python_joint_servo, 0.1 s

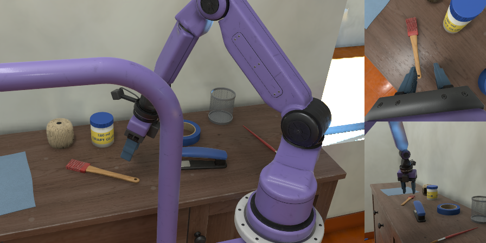R joints 41 -80 43 112 41 9 122, 416 199 79, 17 28 -94, 85 -53 0, 43. Camera -493 379 754, 80 -28 -53, -30 -95 5
arm.servo_j([0.709, -1.394, 0.753, 1.946, 0.708, 0.165, 2.130])
arm.gripper.move(0.043)

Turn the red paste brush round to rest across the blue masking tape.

arm.servo_j([0.604, -1.351, 0.813, 1.912, 0.724, 0.124, 2.187])
